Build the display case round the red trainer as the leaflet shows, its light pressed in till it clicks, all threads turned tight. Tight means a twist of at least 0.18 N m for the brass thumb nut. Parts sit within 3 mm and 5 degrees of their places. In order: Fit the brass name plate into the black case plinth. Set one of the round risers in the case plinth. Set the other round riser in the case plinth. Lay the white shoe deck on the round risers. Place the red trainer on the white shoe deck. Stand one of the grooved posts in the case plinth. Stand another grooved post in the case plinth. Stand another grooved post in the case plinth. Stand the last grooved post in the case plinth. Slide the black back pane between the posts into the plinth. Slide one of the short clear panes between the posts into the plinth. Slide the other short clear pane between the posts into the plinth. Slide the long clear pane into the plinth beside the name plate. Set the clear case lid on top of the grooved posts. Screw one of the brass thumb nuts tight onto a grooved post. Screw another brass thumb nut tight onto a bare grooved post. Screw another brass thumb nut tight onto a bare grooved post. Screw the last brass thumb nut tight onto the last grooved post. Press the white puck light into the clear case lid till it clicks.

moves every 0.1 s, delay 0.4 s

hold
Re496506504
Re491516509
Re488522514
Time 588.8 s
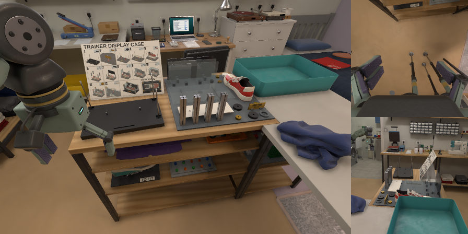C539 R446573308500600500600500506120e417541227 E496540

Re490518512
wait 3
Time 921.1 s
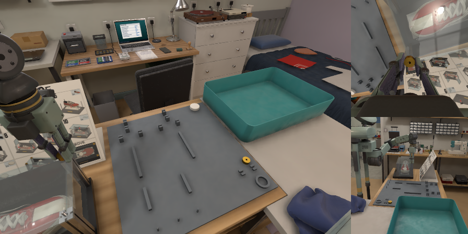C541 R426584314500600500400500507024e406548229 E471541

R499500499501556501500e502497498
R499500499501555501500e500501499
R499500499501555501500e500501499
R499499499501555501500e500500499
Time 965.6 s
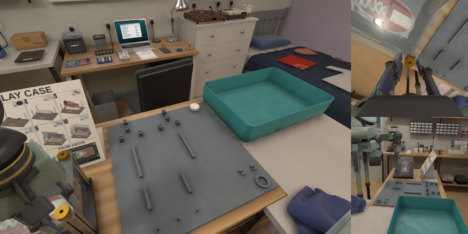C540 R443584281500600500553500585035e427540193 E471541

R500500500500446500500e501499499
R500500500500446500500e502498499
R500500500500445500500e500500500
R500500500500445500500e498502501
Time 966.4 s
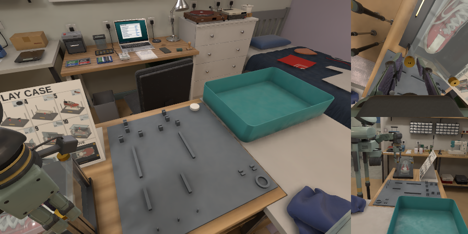C540 R443584281500600500409500542035e426540193 E471541

R501500500500446500500e501499500
R500500500500445500500e498501501
R500500500500446500500e498502501
R500500500500446499500e498503501
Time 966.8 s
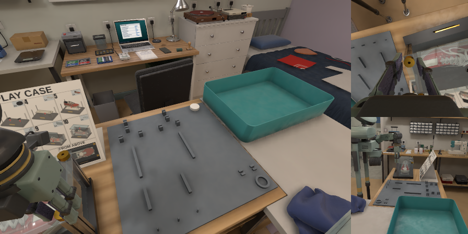C540 R443584281500600500404500473035e426540193 E471541

R500500500500445499500e501499500
R500500500500446500500e503496499
R500500500500446500500e501499500
R500500500500449499480e497504502
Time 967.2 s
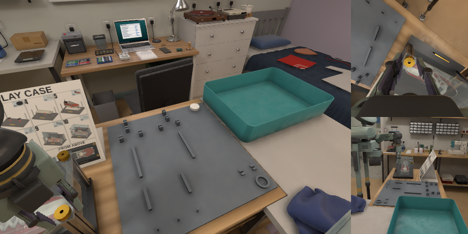C540 R443584281500600500452500412035e426540193 E471541

R500500500500467499500e497503502
R500500500500490500500
R500500500500519500500
R500500500500542500500
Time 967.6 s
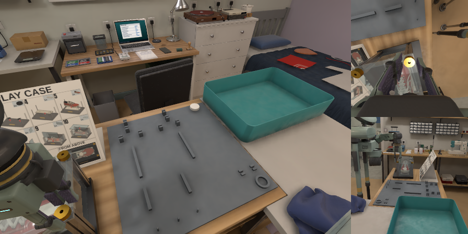C540 R443584281500600500530500405035e427540193 E471541

R500500500500553500500e484519510
R500500500500556501500e495506503
R500500500500555501500e498502501
R500500499500556500500e498503501
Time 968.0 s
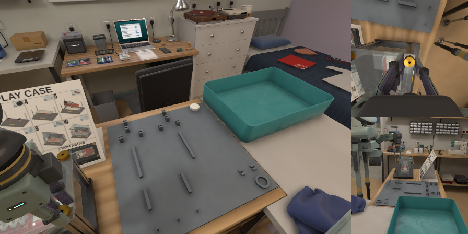C540 R443584281500600500539500408024e421546196 E471541

R500500499500555500500e500501500
R500500499500555500500e501499499
R500500499500554500500e502498498
R500500499501555500500e503498499
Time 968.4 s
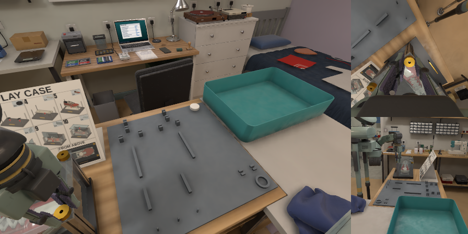C540 R443584281500600500470500405024e419548197 E471541

R500500499501555500500e500502500
R500499499500555500500e498502500
R500499499500554501500e500500500
R500499499500555501500e502498498
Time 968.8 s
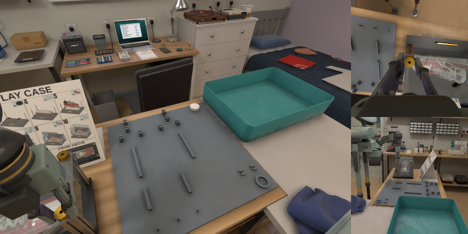C540 R443583281500600500406500465024e420547197 E471541

R500499499500555501500e503496498
R499499499500554501500e502497498
R499499499501555501500e499503500
R499499499501555501500e498504501
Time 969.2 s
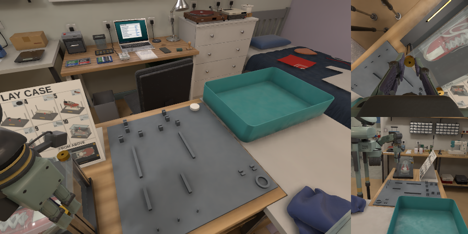C541 R443584281500600500410500544024e419548197 E471541

R499499499501554501500e501500501
R499499500501555501500e502498498
R499499500501556501500e503497498
R499499500501554501500e500501500
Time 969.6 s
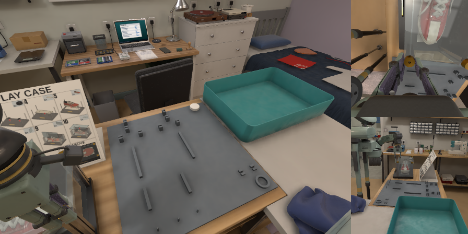C541 R443584281501600500469500595024e419549197 E471541

R499499500501554501500e498504500
R499499500501554500500e499503500
R499499500501555500500e498504501
R499499500501551500500e494509504
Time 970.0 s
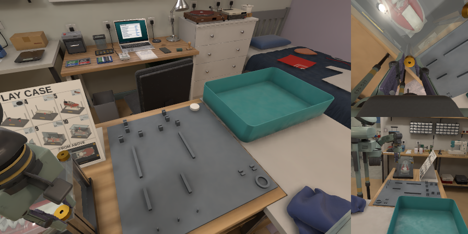C540 R443584281500600500538500592024e419548197 E471541

R500499500501532500500
R500499500501513500500
hold
hold
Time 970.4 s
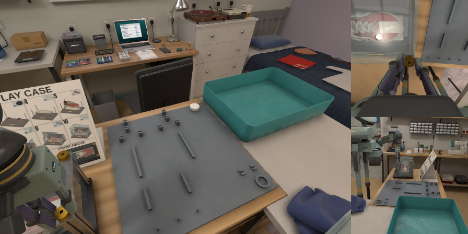C540 R443584281500600500596500529024e418550198 E471541

R500499500500499500511
R500500500500494500500
R500500500500476500500e515481489
R500500500500457500500
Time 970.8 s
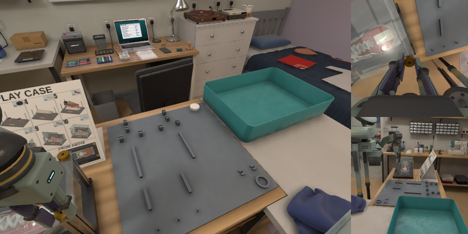C540 R443584281500600500600500509024e416552199 E471541

R500499500500448500500
R500500500500445500500e517481491
R500500500500446500500e505495497
R500500500501446499500e499504499
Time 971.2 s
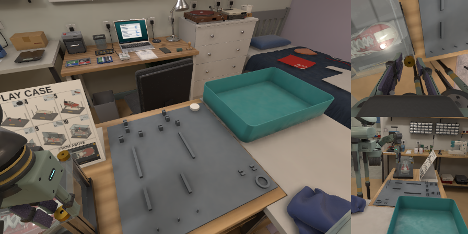C540 R443584281500600500595500532035e422545196 E471541

R500500500501446499500e502500499
R500500500500445500500e502498499
R500500500499446500500e500499500
R500500500500446500500e498502501
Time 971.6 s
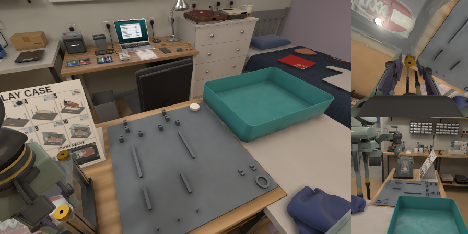C540 R443584281500600499552501586035e426540194 E471541

R500500500500445500500e498502500
R500500500500446499500e498502500
R500500500500446499500e499502500
R500500500500445500500e502498499
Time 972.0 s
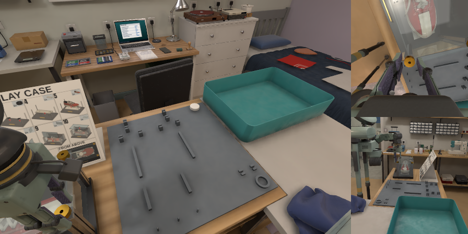C540 R443583281500600500475500597035e427539193 E471541

R500500500500445500500e502498499
R500500500500446500500e499501500
R500500500500446500500e498502501
R500500500500445499500e498503501
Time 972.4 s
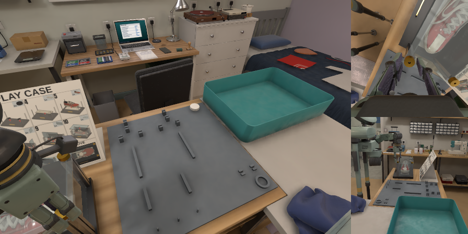C540 R443584281500600500414500550035e426540193 E471541

R500500500500446499500e498503501
R500500500500445500500e502497499
R500500500500445500500e504495500
R500500500500446500500e501499500
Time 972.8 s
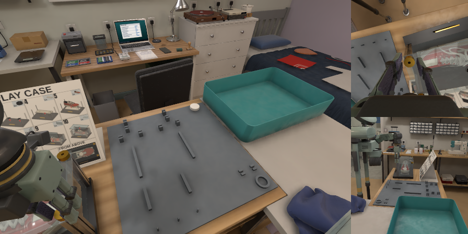C540 R443584281500600500407500464035e426540193 E471541

R500500500500446499500e498503501
R500500500500444499500e498502501
R500500500500445499500e498502501
R500500500499449500480e499500501
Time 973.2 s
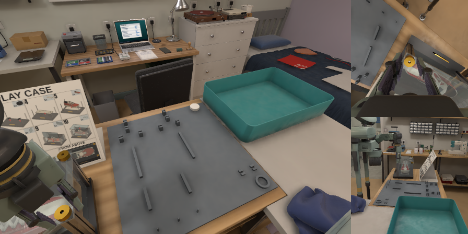C540 R443584281500600500453500412035e427540193 E471541

R500500500499466500500
R500500500500488500500e500500500
R500500500500518500500
R500500500500541500500
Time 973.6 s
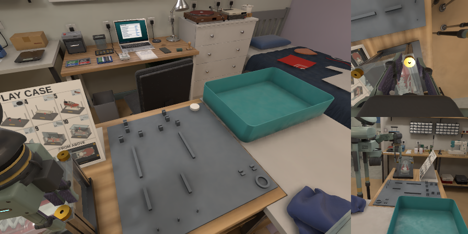C540 R443584281500600500538500408035e426541193 E471541

R500500500500551500500e481523510
R500500500501553500500e494509503
R500500500501554500500e500502499
R500500500501555500500e500502499
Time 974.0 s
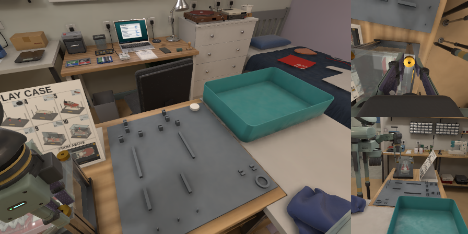C540 R443584281500600500539499408024e421546196 E471541

R500500500501554500500e500502500
R500500500501553500500e502499499
R500500500501553500500e503498498
R500500500500553500500e498503501
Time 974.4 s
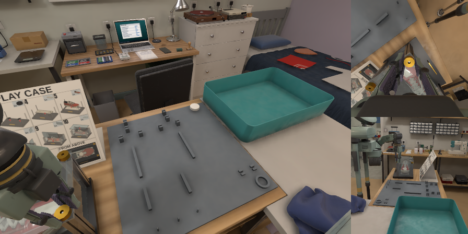C540 R443584281500600500472500404024e420548197 E471541

R500500500500554500500e497504502
R500499500500554500500e499500500
R501499500500554500500e502496498
R501499499500554500500e500500500
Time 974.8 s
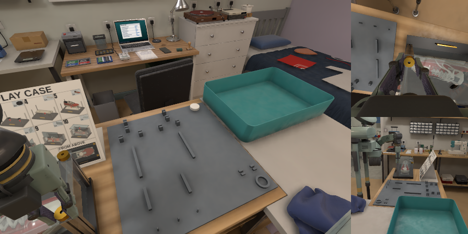C540 R443584281500600500408500460024e420548197 E471541

R500499499500554500500e498503501
R500499499501553501500e500502499
R500499499501554501500e502499498
R500499499500554501500e502497499
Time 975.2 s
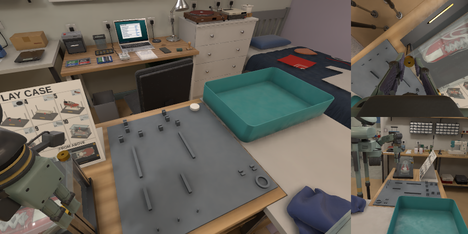C540 R443584281500600500407500537024e420548197 E471541

R500499499500554501500e500500500
R500499499500551500500e500500500
R500499499500542500500e500500499
R500499499500531500500e501499499
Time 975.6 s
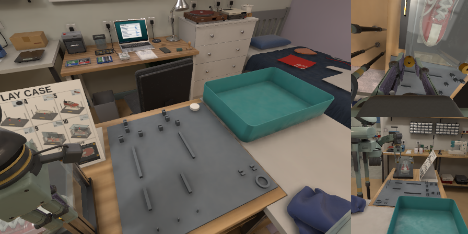C540 R443584281500600500452500588024e419548197 E471541

R500499499500518500500
hold
hold
R499499499500517501500e501499497
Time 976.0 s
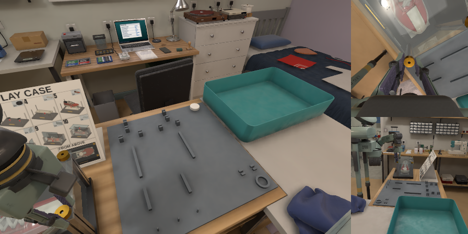C541 R443584281500600500528500596024e419548197 E471541

R499499499500532501500e502497499
R499499499500525500500e501499499
hold
R499499499500502500500
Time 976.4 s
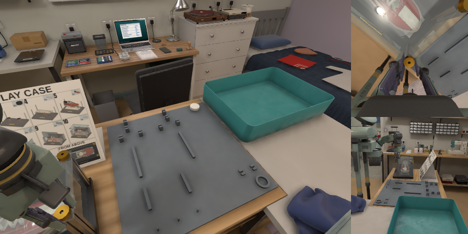C541 R443584281500600500540500592024e419548197 E471541

hold
R499499499500501500500
R499499499500507501500
R499499499500512501500e500500500
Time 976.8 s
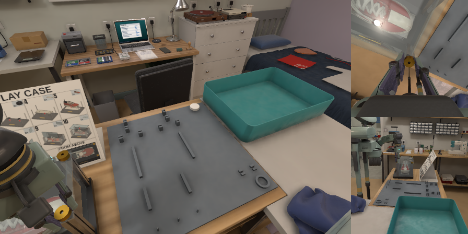C541 R443584281501600500564500577024e419548197 E471541

R499499499500509500500
R499499499500504500500
hold
hold
E509500
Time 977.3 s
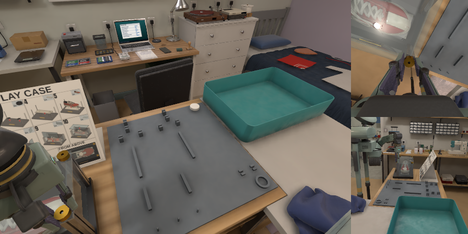C541 R443584281500600500572500570024e419548197 E471541

E532500
E566500
E596500
E613500
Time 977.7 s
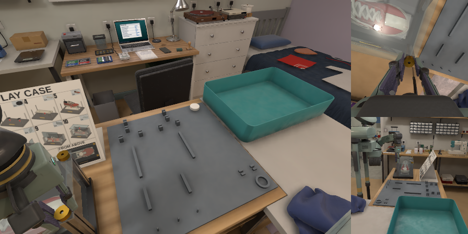C540 R443584281501600500573499568024e419549197 E472541

E610500
E588500
hold
hold
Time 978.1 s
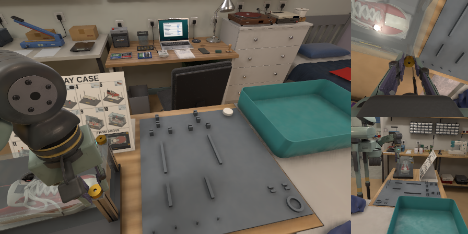C540 R463584296501600500592499540024e413549225 E491541

hold
hold
hold
hold
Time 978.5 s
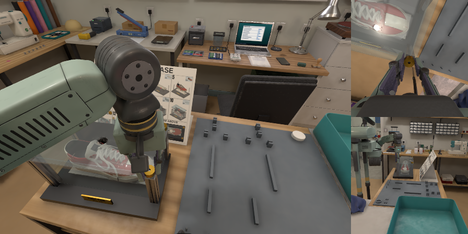C540 R484584304501600500599499511024e415549251 E508541

hold
R500500500500500500500
hold
hold
hold
R500500500500500500512
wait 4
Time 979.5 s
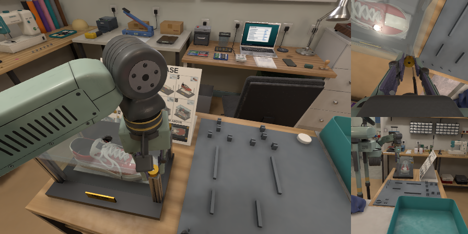C540 R485584304501600500599499510024e415549252 E509541

hold
R500498500
R499488500
R501476500
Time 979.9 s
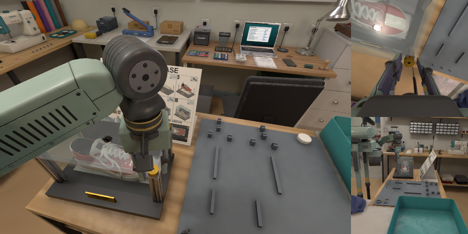C540 R485584304501600500599499510036e415549252 E509541

R510467504500499501500e511474509
R522467509500498501526e516467520
R535481515500498500500e516479543
R545497519500497500500e516493562
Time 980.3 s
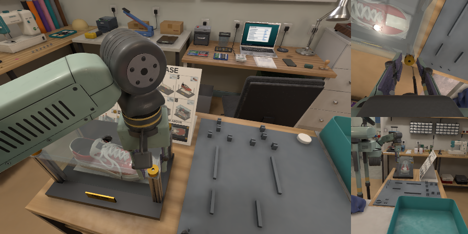C540 R485579304501600500599499510036e416547252 E509541

R549508521500497500500e521498567
R550510521500497499500e526495560
R550511521500496499500e530490551
R550511521500496499500e534495551
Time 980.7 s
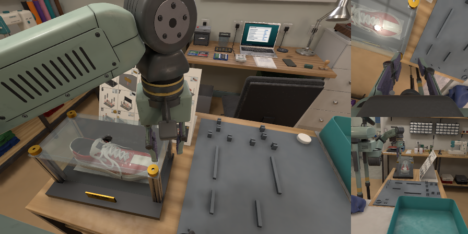C540 R496570309500600500599500513046e421538262 E509541

R550511521500497499500e536505554
R550512521501497499500e539507551
R550512521501496500500e542508547
R549511521501496499500e543509541
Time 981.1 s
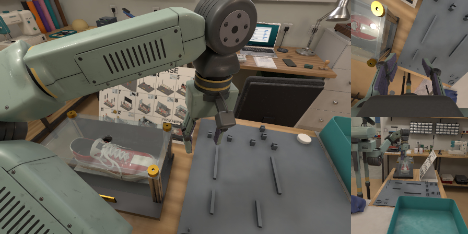C540 R519575319499600499598501519062e435534293 E509541

R550511521500497499500e544505534
R549511521500497499500e545508531
R549511521501497499500e547513530
R550513522501496499500e547511525
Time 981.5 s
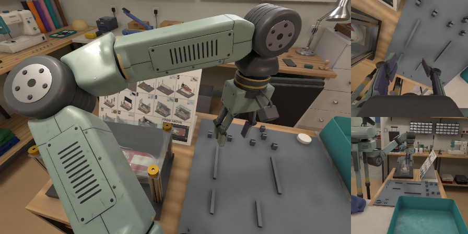C540 R538578326499600500597501523062e449536309 E509541

R549513521501496500500e547505518
R549512521501497500500
R550511521501497499500
R550512522500496499500
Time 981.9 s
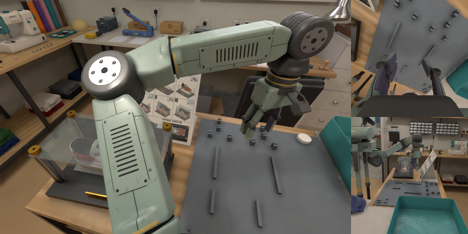C540 R559583335500600499596501527062e469540323 E509541

R548512522500496499500
R549512522501497499500
R550513522501497500500
R550513522501497500500
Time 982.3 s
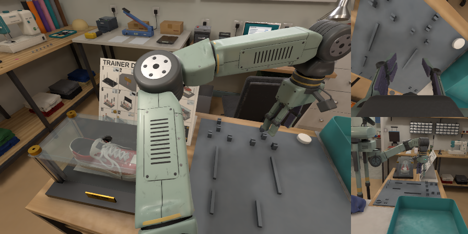C540 R580587344499600499595501533062e490542330 E509541

R548513521501497499500
R549514522501496499500
R546518521501496500500e559513481
R544524520501497500500
